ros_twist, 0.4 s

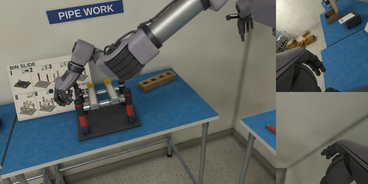R 608 -242 1097, -6 -19 -98, 86 -50 4, 96, tips 15 -12 123, 26 105 124, 5 106 125, -16 106 122, -40 102 103. L 315 740 1059, 2 -3 -100, 33 -94 3, 46, tips 11 -15 124, 23 -75 126, 5 -76 126, -11 -40 66, -27 -38 60. Base. Camera -522 570 1558, 84 -12 -53, -20 -98 -9

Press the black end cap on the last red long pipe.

right_twist: {linear: {x: -0.004, y: -0.010, z: 0.005}, angular: {x: -0.01, y: 0.00, z: 0.00}}
right_gripper: {position: 0.096}
right_thumb: {thumb_x: 0.000, thumb_y: 0.000, thumb_z: 0.000}
right_index: {index_x: 0.000, index_y: 0.000, index_z: 0.000}
right_middle: {middle_x: 0.000, middle_y: 0.000, middle_z: 0.000}
right_ring: {ring_x: 0.000, ring_y: 0.000, ring_z: 0.000}
right_little: {little_x: 0.000, little_y: 0.000, little_z: 0.000}
left_twist: {linear: {x: 0.010, y: 0.003, z: 0.017}, angular: {x: -0.04, y: -0.03, z: -0.02}}
left_gripper: {position: 0.037}
left_thumb: {thumb_x: 0.007, thumb_y: -0.006, thumb_z: 0.000}
left_index: {index_x: 0.000, index_y: 0.000, index_z: 0.000}
left_middle: {middle_x: 0.000, middle_y: 0.000, middle_z: 0.000}
left_ring: {ring_x: 0.000, ring_y: 0.000, ring_z: 0.000}
left_little: {little_x: 0.000, little_y: 0.000, little_z: 0.000}
cmd_vel: {linear: {x: 0.000, y: 0.000}, angular: {z: 0.000}}
